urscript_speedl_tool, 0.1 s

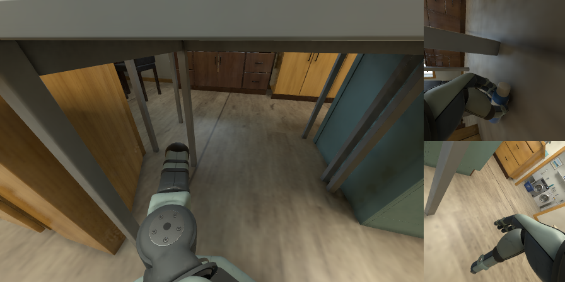R 529 386 -236, 0 100 0, 100 0 9, 81, tips 13 -10 103, 18 89 104, 3 90 105, -11 90 102. L -238 754 674, -46 88 12, -26 -1 -97, 29, tips 13 -18 105, 18 -60 106, 4 -60 105, -11 -56 102. Base. Head 62 36. Camera 775, 0 59 81, 100 0 0

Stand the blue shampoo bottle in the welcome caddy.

speedl(in_tool([0.000, 0.000, 0.000, 0.00, 0.00, 0.00]), a=5) # right
rq_move(0) # right
set_thumb([0.000, 0.000, 0.000]) # right
set_index([0.000, 0.000, 0.000]) # right
set_middle([0.000, 0.000, 0.000]) # right
set_ring([0.000, 0.000, 0.000]) # right
speedl(in_tool([0.000, 0.000, 0.000, 0.00, 0.00, 0.00]), a=5) # left
rq_move(219) # left
set_thumb([0.002, -0.048, -0.027]) # left
set_index([-0.010, 0.032, -0.022]) # left
set_middle([0.003, 0.017, -0.015]) # left
set_ring([0.000, 0.000, 0.000]) # left
set_base([0.000, 0.000, 0.00])
set_head([0.00, 0.00])
